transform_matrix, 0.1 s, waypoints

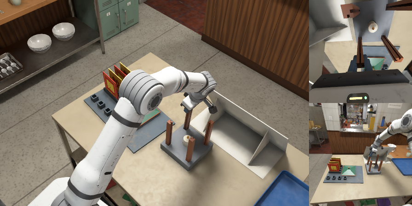R 681 -11 201, 12 28 -95, -98 16 -8, 17. Base. Camera -85 -384 1207, 53 38 -76, 59 -81 1
matrix: -0.128 -0.984 0.121 0.681 -0.949 0.157 0.275 -0.011 -0.290 -0.080 -0.954 0.201; gripper: 0.017
base: 0.000 0.000 0.000

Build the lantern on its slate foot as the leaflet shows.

matrix: -0.138 -0.987 0.086 0.683 -0.958 0.155 0.241 -0.009 -0.251 -0.049 -0.967 0.197; gripper: 0.000
base: -0.001 0.000 0.000
